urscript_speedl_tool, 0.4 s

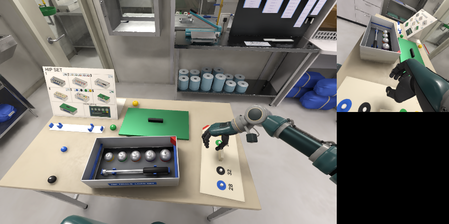R 193 564 304, -10 97 -23, -92 0 39, 27, tips 15 28 123, 21 68 125, 4 71 125, -12 72 122, -28 74 109. Base. Camera 693, 0 74 67, 100 0 0

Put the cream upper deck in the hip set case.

speedl(in_tool([-0.092, -0.116, 0.054, 0.10, 0.01, -0.50]), a=5)
rq_move(165)
set_thumb([0.000, -0.004, 0.000])
set_index([0.000, 0.004, -0.001])
set_middle([0.000, 0.000, 0.001])
set_ring([0.000, 0.000, 0.000])
set_little([0.000, 0.000, 0.000])
set_base([0.000, 0.000, 0.000])
